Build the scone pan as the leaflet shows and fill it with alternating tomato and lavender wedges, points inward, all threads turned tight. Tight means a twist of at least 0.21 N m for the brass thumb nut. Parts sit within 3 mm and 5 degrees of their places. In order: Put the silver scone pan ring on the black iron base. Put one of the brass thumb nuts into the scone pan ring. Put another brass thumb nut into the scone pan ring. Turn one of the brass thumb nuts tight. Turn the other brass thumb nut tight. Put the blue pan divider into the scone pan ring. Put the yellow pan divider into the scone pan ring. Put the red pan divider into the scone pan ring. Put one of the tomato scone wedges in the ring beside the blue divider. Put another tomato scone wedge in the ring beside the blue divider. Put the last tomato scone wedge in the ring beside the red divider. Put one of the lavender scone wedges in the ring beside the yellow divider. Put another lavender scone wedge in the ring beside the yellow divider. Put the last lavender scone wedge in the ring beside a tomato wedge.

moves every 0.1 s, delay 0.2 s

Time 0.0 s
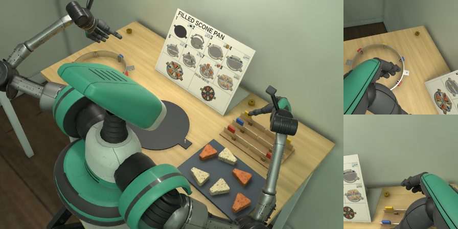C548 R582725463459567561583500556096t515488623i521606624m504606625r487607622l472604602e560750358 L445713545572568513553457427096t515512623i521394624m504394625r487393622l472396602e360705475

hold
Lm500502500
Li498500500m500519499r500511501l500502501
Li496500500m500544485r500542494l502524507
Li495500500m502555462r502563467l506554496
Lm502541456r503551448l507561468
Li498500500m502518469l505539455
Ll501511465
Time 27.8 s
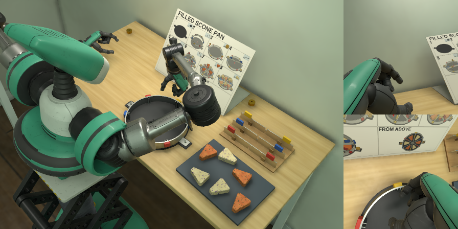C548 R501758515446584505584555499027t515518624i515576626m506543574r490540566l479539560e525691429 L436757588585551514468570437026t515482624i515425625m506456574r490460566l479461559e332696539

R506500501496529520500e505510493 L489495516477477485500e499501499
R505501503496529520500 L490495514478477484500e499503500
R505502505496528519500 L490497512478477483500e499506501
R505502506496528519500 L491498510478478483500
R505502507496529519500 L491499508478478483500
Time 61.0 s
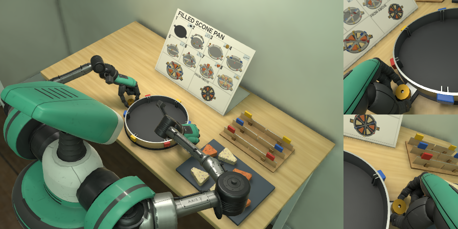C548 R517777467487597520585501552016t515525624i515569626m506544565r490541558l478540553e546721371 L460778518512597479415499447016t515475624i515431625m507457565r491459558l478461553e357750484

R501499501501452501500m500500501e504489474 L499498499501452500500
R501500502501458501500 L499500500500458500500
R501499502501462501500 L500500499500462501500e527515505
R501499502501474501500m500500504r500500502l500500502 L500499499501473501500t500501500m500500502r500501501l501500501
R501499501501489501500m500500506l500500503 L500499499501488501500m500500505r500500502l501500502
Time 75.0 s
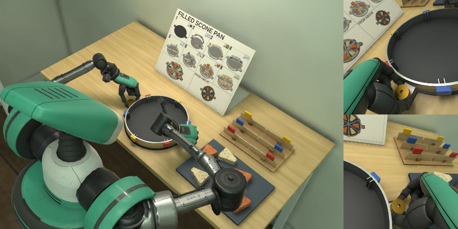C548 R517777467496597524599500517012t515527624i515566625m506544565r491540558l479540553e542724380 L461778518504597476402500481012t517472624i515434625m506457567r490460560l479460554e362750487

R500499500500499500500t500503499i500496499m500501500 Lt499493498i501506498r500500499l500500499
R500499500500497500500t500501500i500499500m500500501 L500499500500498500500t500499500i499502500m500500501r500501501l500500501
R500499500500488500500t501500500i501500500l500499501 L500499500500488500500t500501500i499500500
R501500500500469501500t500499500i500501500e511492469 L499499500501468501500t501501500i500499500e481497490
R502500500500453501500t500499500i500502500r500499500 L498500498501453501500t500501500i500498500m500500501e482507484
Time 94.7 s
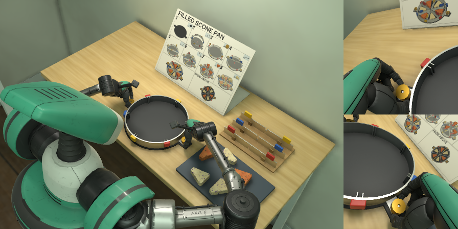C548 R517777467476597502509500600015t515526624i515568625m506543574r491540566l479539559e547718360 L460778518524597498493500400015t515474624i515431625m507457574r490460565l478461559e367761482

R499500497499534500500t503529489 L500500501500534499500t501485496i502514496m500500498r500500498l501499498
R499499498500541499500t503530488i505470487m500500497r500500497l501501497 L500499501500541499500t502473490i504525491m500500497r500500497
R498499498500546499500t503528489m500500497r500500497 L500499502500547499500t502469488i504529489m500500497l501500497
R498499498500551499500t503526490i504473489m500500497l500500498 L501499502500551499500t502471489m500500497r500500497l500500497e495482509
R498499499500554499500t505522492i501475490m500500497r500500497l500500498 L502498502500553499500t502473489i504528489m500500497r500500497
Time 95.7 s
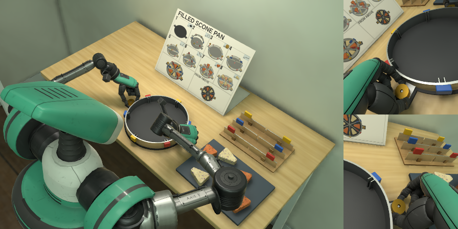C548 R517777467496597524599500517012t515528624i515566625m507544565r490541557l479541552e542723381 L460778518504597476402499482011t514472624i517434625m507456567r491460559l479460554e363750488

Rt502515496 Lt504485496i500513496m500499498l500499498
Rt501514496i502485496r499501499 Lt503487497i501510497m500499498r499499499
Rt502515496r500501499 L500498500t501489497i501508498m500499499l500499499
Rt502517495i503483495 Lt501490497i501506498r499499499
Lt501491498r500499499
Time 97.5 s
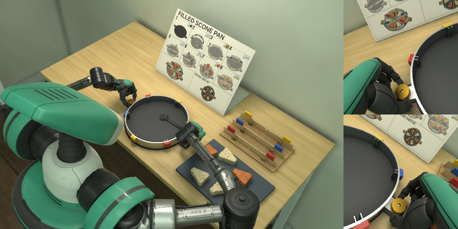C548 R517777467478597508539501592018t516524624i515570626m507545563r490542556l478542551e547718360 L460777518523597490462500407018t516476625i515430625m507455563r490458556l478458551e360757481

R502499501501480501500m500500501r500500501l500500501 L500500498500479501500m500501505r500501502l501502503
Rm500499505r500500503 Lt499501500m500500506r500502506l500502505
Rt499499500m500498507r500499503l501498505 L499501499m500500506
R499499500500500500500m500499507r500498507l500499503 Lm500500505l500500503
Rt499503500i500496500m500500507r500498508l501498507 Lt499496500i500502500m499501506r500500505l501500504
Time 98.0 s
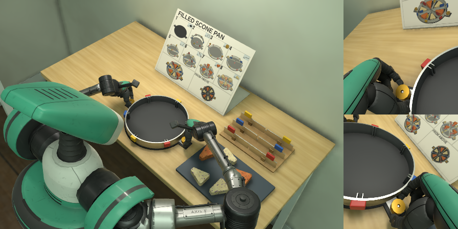C548 R517777467476597502508500600018t516524624i515570625m507543567r490542558l478541553e547717360 L460777518525597498494500400019t516477625i515430625m507456569r490460561l478460555e367761482

R500500500500502500500t500505499i500495499r500499506 L500500500500502500500t500495500i500504500
R500500500500507500500t501519495i502481494m500501500r500500501l501499502 L500500501500508500500t500496500m500500502
R499500498500521500500t503530489i505470488m500500497r500500497l500500497e500503497 L500500501500521500500t500495499i500504499
R499500497500533500500t503531488i505469487l501500497 L500500501500533500500t501483495i502516496m500500497r500500498l500500498
R499499498500540499500t504531488i506468487m500500497r500500497l501501497 L500499501500540500500t502473490i504525491r500500497
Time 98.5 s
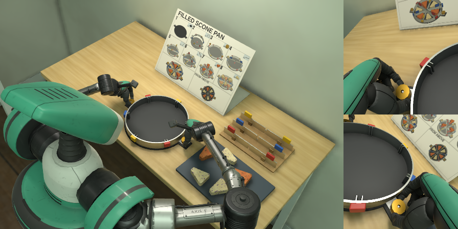C548 R517777467476597503516500599012t515527624i515566625m507544572r490540565l479539559e547716360 L460778518524597496485499401015t516474625i515432625m506457574r490460566l479461559e366760482

R499499498499546499500t504529489i505469488m500500497r500500497l501501498 L501499502500546499500t501474490i504525491m500500497l500500497
R499499498500551499500t506527490i504471488m500500497l500500498e495505533 L501499502500551499500i504526491m500500497r500500497
R498499499500553499500t505523492i502475490m500500497r500500497l500500498 L501499502500552499500t500476491i503525491m500500497r500500497l501499498e508493511
R498499499500552499500t505517495i501481494m500500497l500500498 L502498502499551498500t500477492i503524492m500500497l501499498
R499499499499535499500t503513497i502486496m500500497r500501497l500501498 L502498501499535498500t500478493i502522493m500500497r500500497l500499498
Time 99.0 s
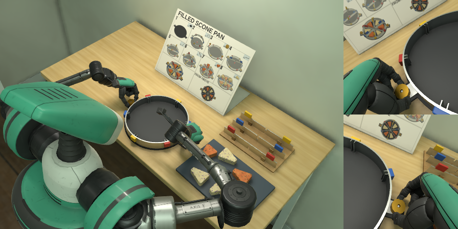C548 R517777467488597522589500546011t514528624i515566625m507543567r490540560l479540554e545720372 L460778518510597479412499452011t517471624i516433625m506457569r490460561l479460556e358749485

R499499499499514499500t503509498i502490498m500500497l500501498 L501498501500515499500t500480494i503519494m500500497l500500498
Rt503507498i501493498m500501498 Lt498483495i501515495m500500497r500499497l500500498
Ri501493498r500501499l500501499 Lt498486496i502512496m500500497l500499498
Rt503506499i501494498 Lt498489497i501510497l500500499
R500499499500499500500t501503500i500497500 L500499500500498499500t499495499i501504499m500500501r500501500
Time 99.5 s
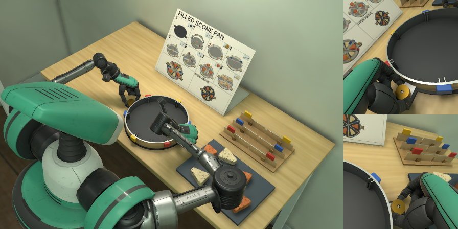C548 R517777467496597524599500517013t514527624i515567625m507544563r490541557l479541551e542722381 L461778518504597476402499482012t517472624i515434625m506457565r490459558l479459553e363750488

R500499499500496500500t499500500i500500501m500499500r500499500l500499500 L500499500500495500500t501500500i501500500r500501501l500501501
R501499500500479500500t500499500i500501500e507493480 L499499500500479501500t500501500i500499500
R502500500499459501500t500498500i500501500 L499500499500459501500t500501500i500499500r500500501e481504485
R502500500500448501500t500498500i500502500 L498500497501448500500t500501500i500498500e487514482
R502501500500445501500i500502500e509492457 L498500497501446500500t500502500i500498500
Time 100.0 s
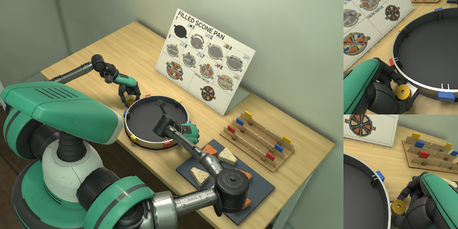C548 R517777467489597521588500547016t514525624i515568626m507543563r491540557l478540551e545720373 L460778518511597478413499451016t517475625i515432625m506457565r491460558l478460553e358749485

R502499501501449501500e504487471 L499499498501450500500i500498500
R501499502501456501500 L499499499500456500500
R501499502501461501500 L500500499500461501500t500501500i500501500m500500504r500500502l500500502
R501498502502471501500t500499500m500500504r500500503l500500503 L500500498500471501500t499501500i500501500m500500506e525513506
R501498501502486501500m500500505 L501499498500486501500m500500506r499499504l501502503
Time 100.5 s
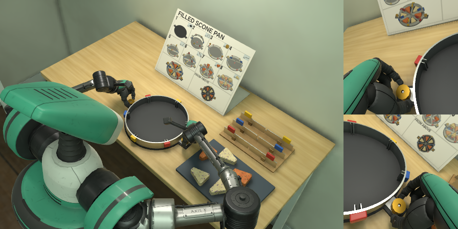C548 R517777467477597505527501596018t514524624i515571626m507543563r491540557l478540551e547716360 L460777518524597493475500403019t517476625i515429625m506457566r491460559l478460553e360756481

Rm500500506r500499503l500499502 L500500499m500500505r500500504l501502503
Rt501500500m499500506r499501504l501498503 Lt499500500m500500502r500500504l501501503
Rm499500505r499500504l501498503 Lm500500502r500500502
Rm500500502 L500500500500500500500r500500502l500500501
Rm500500502r500500502l500500502 Ll500500501
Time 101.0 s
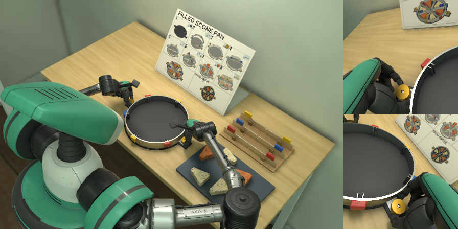C548 R517777467476597502508500600018t515523624i515571626m506543572r490540563l479538556e547716360 L460777518524597498494500400019t515477625i515430625m506457573r490460564l479462558e367760483

R500501500r500500502
Rm500501502r500500502 Ll500499501
Rl501500501
hold
Rl500501501
Rt500502500i499496499l500501501 Lt500496500i500501500
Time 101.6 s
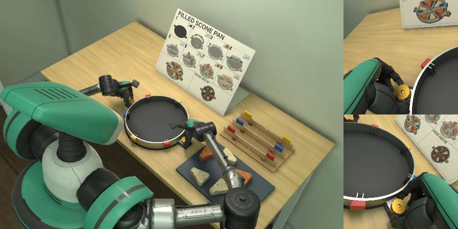C548 R517777467476597502508500600019t515523624i515571626m506544574r490540566l479538559e547717360 L460777518524597498494500400019t515477625i515430625m506457574r490460566l479461559e367760483

R500499500500502500500t500504500i500495499 L500500500500502500500t500495500i500503500
R500500500500506500500i500496500 L500500500500506500500
R499500498499518500500t500506499i501493499e500507497 L500500501500519500500i500504500
R499500498499531500500t502522493i503477492m500500497r500500498l500500498 L500500501500531500500t500487497i501511498m500499499r500500499l500500499
R499500498500538499500t504534485i506464483r500500497 L499499501500538500500t502475492i503522493m500500497r500500497l500500497
R499500498500544499500t505530488i506468486m500500497l501500497 L500500502500544500500t501471489i504525490m500500497l501500497
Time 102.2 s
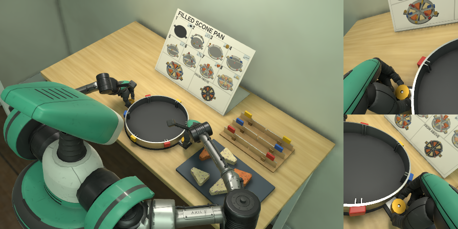C548 R517777467477597507533501594012t514528624i515567625m506544574r490540565l479539559e547718360 L461778518522597492468499405013t516473625i515433625m506457574r490460566l479461559e361755483

R499499498500550499500t506527490i505470488m500500497r500500497 L501499502500550499500t499479492i503520493m500500497r500500497
R499499499500553499500t506525491i504472489m500500497r500500497l501501498 L501499502499552499500t497483494i503517495m500500497r500500497l501499498
R499499499500553499500t507522493i504475491m500500497l501501498e487508549 L502499503499552499500t496485495i503516495m500500497l500500498
R499499498500539499500t509517495i503481494m500500497r500500497l500500498 L502498501500539498500t494485495i503515495m500500497r500500497l500500498
R500499498499519499500t511513497i502486496m500500497l500500498 L501498499500519498500i502515496m500500497r500500497l500500498
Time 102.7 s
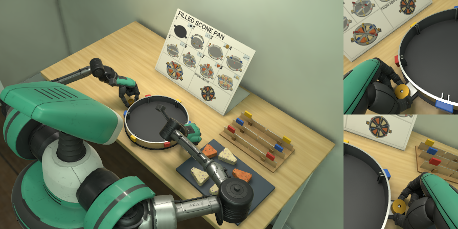C548 R516777467490597522591500541011t509529623i515566625m507544569r490540561l479540555e545722371 L460778518509597478410498457011t520471624i515433625m507457569r491460561l479460555e357747485

Rt512510498i502489497m500500497r500501497l500500498 Lt492483495i502514496m500500497l500499498
Rt511508499i501492498m500500497l500501498 L500498501t494480493i503517495m500500497r499499498l500499498
Rt510508499r500501498l500501498 Lt495482494i503516495
Rt510510498i501491498m500501498r500501498 L500499503500499500500t498491498i501508498m500499500
Rt510512497i501490497r500501499l500501499 L500499502500497500500t501500500i499500500m500500502r501501501l500501501
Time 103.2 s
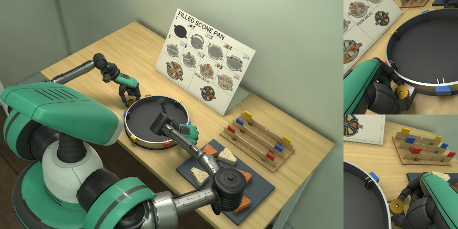C548 R517777466496597524599500516012t511528624i516566625m507544564r490541558l478540552e542724381 L461778517504597476402500481011t518471624i516435625m507457564r490460558l479459552e362749488

Rr500501499 L499499502500483500500t500501500i499499500
Rt511511497r500502499 L498500500500463501500t500501500i500498500e483505485
Rt511514497i501488497 L497500499500450501500t500501500i500498500e490522479
Rt511516496i501486496 L497500499500445500500t500501500e500525482
Rt511518495i502484495 L498500499501444500500
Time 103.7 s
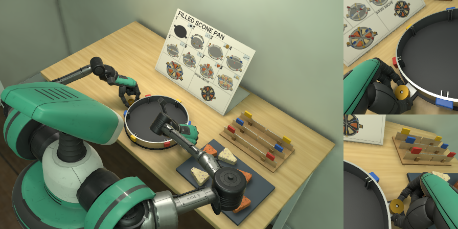C548 R517777466497597523599500516012t512528624i515565625m507545563r490543556l478542551e542724381 L461778518514597480421499438015t519474624i515431625m507457566r491460559l478460553e357752483

Rt512516496i502485496 L499499498501443501500
R499500502t512515496i502487496 L500499498501453501500e531517507
Rt512514496 L501499499501476500500i500501499
Rt511513497i501489497 L500500500500493501500i500502499
hold
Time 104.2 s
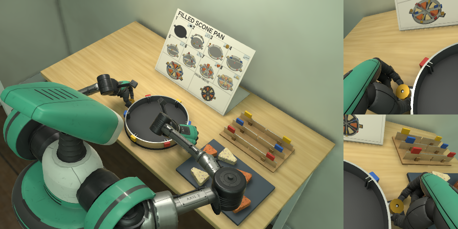C548 R517777466497597523599500516012t512528624i515565625m507545563r490543556l478542551e542724381 L461777518525597498492500400016t519475624i515430625m507457566r491460559l478460553e366761481

hold
L500501500500502500500t496499500i500498501m500500508r499499507l500501506
L500501501500508500500t497488497i501508499m500500507r499499506
L500501502500527500500t500474491i504523493m500500503r499499503l500500502
L500501503499546500500t504462482i506537483m500500497r500500497l501499498
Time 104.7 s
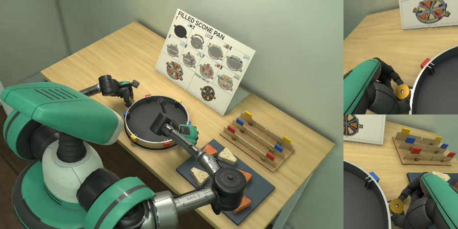C548 R517777466497597523599500516012t512528624i515566625m507545563r490543556l478542551e542724381 L461777518524597497489500401014t516472624i515431625m507457572r490460564l478461558e366760482

Rt510512497i501490497 L500500503499555500500t503462482i506536483r500500497
L500499503500556499500t499464483i505535484m500500497r500500497l501499498
L501498503500555498500t495468485i506533486m500500497r500500497l501499498e506491510
Rt510514496i501488497 L500497504500553498500t492476489i504527489m500500497l500499498
Rt503514496i501493498 L500497505500537498500t496493497i501511496m500500497r500499497l500500498
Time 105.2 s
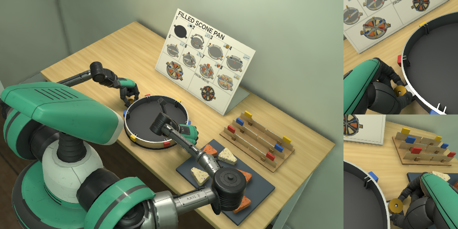C548 R517777466496597524599500516009t519529624i516561624m507545563r490543556l478542551e542724381 L461778517510597479413499451000t522454619i517447621m507457568r490460560l479460555e358749485

Rt501515496i501493498 L500497501500517499500t493501502i500503500m500500497r500499497l500500498
Rt502512497i501493498 Lt487509505i498496501m500500497l500499498
Rt501511498i500494499 Lt489517506i498489503r500499498l500499498
R500499500500500500500t501508498i500496499 L500499499500500500500m500499502r500499501l500500501
Ri500496499 Lm499499505r500500504l501501504
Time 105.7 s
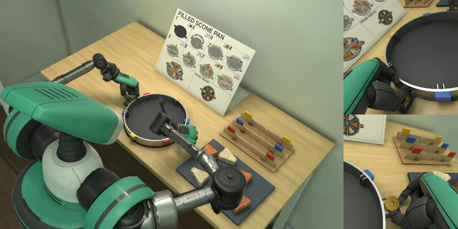C548 R516777466496597523599500516008t519530624i516561624m507545563r490543556l478542551e542724381 L461778519506596474402500478000t525450618i516445623m507457564r490459557l479459552e363751487

R500500500t501510498i501494499 Lm499500507r500501506l501501505
Rt500510498
L500500500500500500500m500500504r500501504l500501503
Rt500510497i501492498
Rt500510497
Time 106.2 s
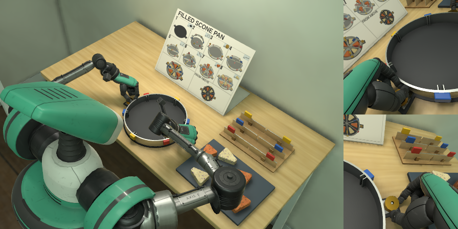C548 R516777466497597523599500516007t518531624i515562625m507545563r490543556l478542551e542724381 L461778518508596473403501476000t525451619i516444624m506457571r491459563l479460557e362751487

Rt500510497i501492498
hold
R501500500500499500500t500506499i500496499 L500499499502502501500t495509504i500495501
R502500501500497500500t500501500i500499500 L500498499503503502500t500501500i500499500
R502500502500489501500t500499500i500501500 L499497499504494502500
R502500501501477501500t501499500i500502500 L498498498503474502500t500502500i500498500
R502500500501467501500t501499500i500502500 L498498498501458502500t500503501i500497500e479492491
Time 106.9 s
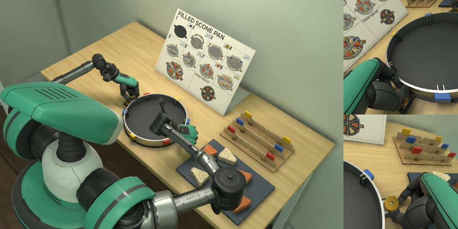C548 R516777466496597523598499518008t518530625i515561625m507545563r490543556l478542551e542724380 L461778519507596474403501476000t525451619i516444624m506456572r491460564l479461558e362751487

R501500500500464500500t500498500i500503500e509493466 L498499499500453501500t501504501i499497500
R500499501500470500500t499495500i500507500m500500502r500499502l500499501 L498500500501461500500t500516503i499490500m500500501r500500501
R499499502501485501500t498495500i500507500m500499507r500498506l501498505 L499500501501479500500t496522504i498488501l500500501
R499500501501496501500i500506500m500500506r500498504l500499504 Lt494526504i498488501m500500502r500500501
Rt498498500i500502500m500500506r500497504l500499503 L499501499499499500500t492529504i499494501l500500501
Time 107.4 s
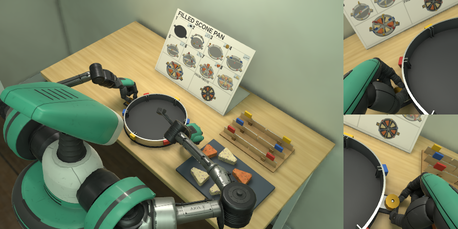C548 R517777466485597518576500565014t518527625i515567625m507545563r490543556l478541551e546721366 L461777518519597485437500422000t521457620i516437624m506456572r491460564l479461558e355748483

Rm499499505r500498504l501498503 Lt491529503i500501500r500500501
Ri500499500m499499505 Lt495509501
Rl501499502 Lt500494501
Rr500500502l500500501 Lt502490501
Ri500499500r500501501 L500500500t502492500
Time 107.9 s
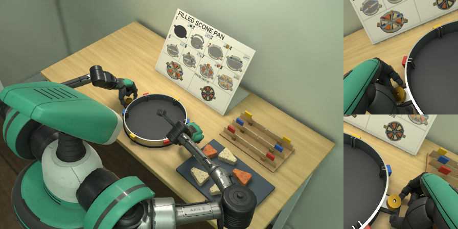C548 R517777467484597518574500568020t515523625i515572625m506543573r491539564l479538557e546721365 L460777518520597486442500418031t513488624i515428625m506456574r491460566l479461559e356749483

Rr500501501l500501501
Rr500501501 Lt500503501i501494502m500500506
Rl500501501 Lt500515502i500483502m499494525
Lt500526500i503474500m497469545
Lt500528497i506474497m501447542
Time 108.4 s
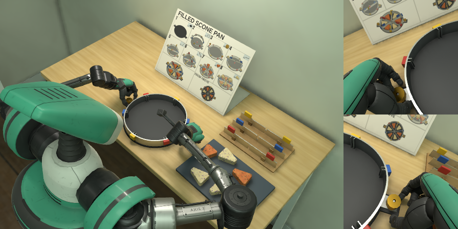C548 R517777467484597518574500567019t515523625i515572625m506543574r491540566l479539559e547721365 L461777518520597486442500419024t515480625i515425627m506457578r491460566l479461559e356749483

Lt500520497m502450525
Lt500511498i503492498m501460512
Li503497499m501473501
Lm500489499
hold
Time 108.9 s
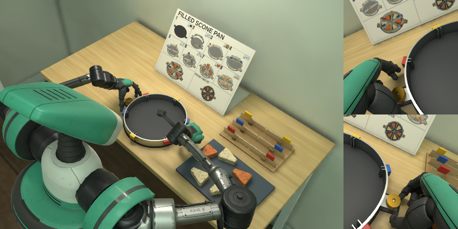C548 R517777467484597518574500567020t515523625i515572625m506543574r491540566l479539559e547722365 L461777518520597486442500419096t515512623i522395624m507401626r491460566l479461559e356749483

Rt499496501i500505502m500500506
Rt499485502i501517502m499506525
Rt500473500i503526500m499531544
Rt500471497i506525497m498553542
Rt500479497i506518497m501550524
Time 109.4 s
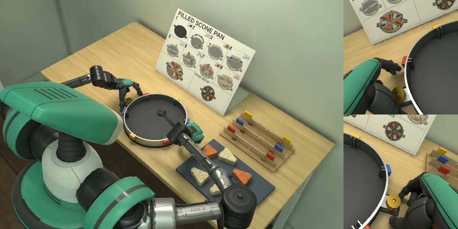C548 R517777467484597518574500567028t515518626i515579627m506543583r491540566l479539559e547721365 L461777518520597486442500419096t515512623i524394624m507393625r491460566l479461559e356749483

Ri505509498m502535506
Rm502516500
hold
hold
R498500507497498497500t500508501i501497501m500495500 L496500503502498503500t500492501i500508501m500504500
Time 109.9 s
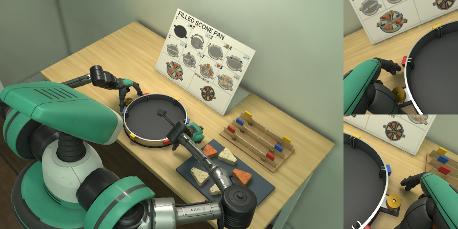C548 R517777467484597518574500567096t515488623i523606624m506604625r491540566l479539559e547721365 L461777518520597486442500419096t515512623i524394624m507393625r491460566l479461559e356749483

R496500512494496495500t500513501i501491501m500490500 L494500505504496506500t500487501i500514501m500510500
R496499510496495496500t500515501i500489501m500487500 L495499504503496505500t500485501i500515501m500513500
R499499504499495499500t500513500i500488500m500487500 L498500501501496502500t500487500i500514500m500513500
R500499500500496500500t500513500i500489500m500487500 L500499500501495500500t500487500i500513500m500513500
R501499499500496500500t500514500i500488500m500488500 L501499499500495500500t500487500i500513500m500512500
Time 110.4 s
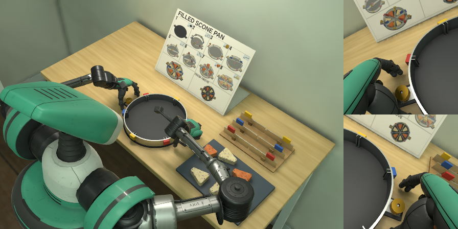C548 R516777470488598512570500572078t515502624i524596625m506594625r491540566l479539559e545720371 L458777520514598490446500416076t515498624i524409625m506405625r491460566l479461559e357748484

R500500500500495500500t500514500i500488500m500488500 L500500499500496500500t500487500i500512500m500512500
R500500500500494500500t500511500i500488500m500488500 L499500500500493500500t500489500i500506500m500512500
R500500500500486500500t500502500i500488500m500490500 L500500500500482500500t500492500i500505500m500511500
R501499500500478500500t500502500i500495500m500495500e503495488 L500500499500474500500t500498500i500503500m500505500
R501499500501484500500t500498500i500499500m500501500 L501499498500481500500t500502500i500500501m500501500
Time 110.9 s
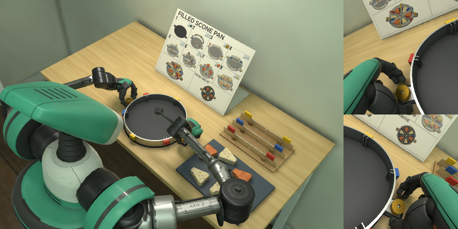C548 R516777470487599511564500577043t515520624i524579626m506577625r491540566l479539559e546720369 L459777520516598492454500411042t515481624i524426625m506422625r491460566l479461559e358750484

Rt501510498i499496499m500496499r500500499l500500499 Lt501493498i500504499m500504499r499500499
Rt500501500i500497500m500499500r499500500l500500501 L499499500500498501500t500499500i500501500m500502500r499500500
Rt500506499i500496499m500497499l501500500 L499500500t500494499i500505499m500503499
R500500500t501514497i500493499m500494499r500500498l500500498 L500500500500500500500t501487497i499508498m500506498r500500497l500499498
Rt500499501i500501501m500501501r500500501l501500500 Lt500501501i500499501m500500501r500500501l500500501
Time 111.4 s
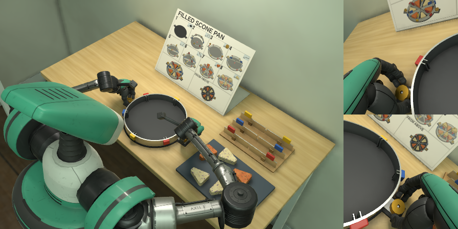C548 R516777470485599508546499589030t515525624i523570625m506570625r490540565l479539559e547719366 L459777520517598496479500402030t516475623i524430625m506430625r490460565l479461559e363755485

Rt500496501i500500501m500500501r500500501l500500501 Lt500504501i500497501m500500501r500500501
Rt500504500i500498500m500499500r500500501l500500501 Lt500495499i500501500m500501500r500500501l501501501
R500500500t502524493i499487497m500488496r500500498l500500498 Lt502475492i499513496m499511496r500499498l501500498
Rt504539483i498481493m499481492r500500497 Lt504461483i498520493m499518492r500500497
Rt505541480i497480492m499482492r500500497l501500497 Lt505460481i498519493m499518492r500500497l501500497
